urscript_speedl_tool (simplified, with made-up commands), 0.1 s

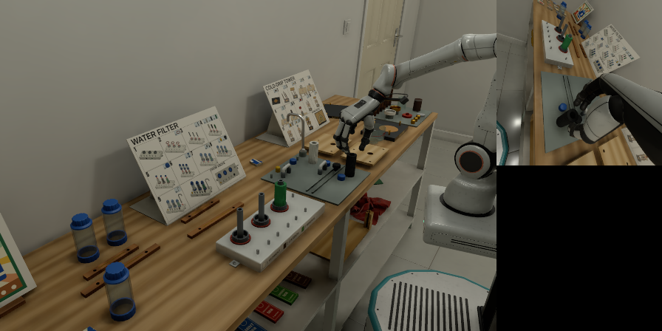R 401 610 1392, 0 100 0, -96 0 -27, 46, tips 21 33 177, 34 100 178, 9 100 178, -14 57 94, -30 55 84. Base. Camera 1517, 0 44 90, 100 0 0

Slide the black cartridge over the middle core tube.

speedl(in_tool([0.012, 0.020, 0.064, 0.00, 0.00, 0.00]), a=5)
rq_move(169)
set_thumb([0.000, 0.000, 0.000])
set_index([0.000, 0.000, 0.000])
set_middle([0.000, 0.000, 0.000])
set_ring([0.000, 0.000, 0.000])
set_little([0.000, 0.000, 0.000])
set_base([0.000, 0.000, 0.00])
